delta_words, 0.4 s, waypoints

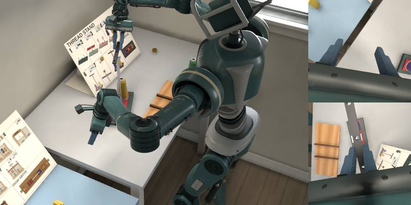R -144 1059 1452, -10 94 -33, -99 -8 8, 15. L -225 1201 1083, -34 94 2, 4 0 100, 67. Base. Camera 1404, 1 69 72, 100 -1 0

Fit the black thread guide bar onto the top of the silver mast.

R right 1 down 10 near 1 tipaway 0 close 15 L right 0 B499500500
